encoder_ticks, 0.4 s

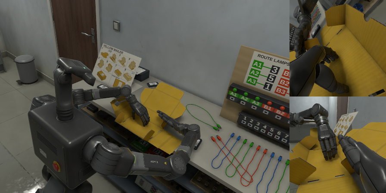R joints 61 30 -49 53 129 -76 -49, 551 -113 898, -36 65 -67, 51 73 45, 29, tips 54 104 75, 27 144 97, 4 154 102, -17 142 101, -40 123 85. L joints 68 26 -63 81 86 -67 -50, 540 39 867, 17 -2 -98, 2 100 -1, 79, tips 14 1 125, 20 -93 125, 4 -93 125, -13 -94 122, -27 -93 108. Torso joints 262. Base. Camera -365 -675 1805, 67 51 -54, 64 -77 7
2737,2385,1486,2649,3512,1186,1494,29,54,104,75,27,144,97,4,154,102,-17,142,101,-40,123,85,2823,2349,1330,2966,3026,1289,1474,79,14,1,125,20,-93,125,4,-93,125,-13,-94,122,-27,-93,108,262,0,0,2048

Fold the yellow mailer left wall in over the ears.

2666,2455,1506,2817,3486,1252,1436,29,56,104,75,27,144,97,4,154,102,-18,144,98,-40,124,84,2805,2351,1332,2956,3032,1301,1456,62,15,-14,126,20,-85,126,4,-90,125,-13,-93,122,-28,-95,107,262,0,0,2048
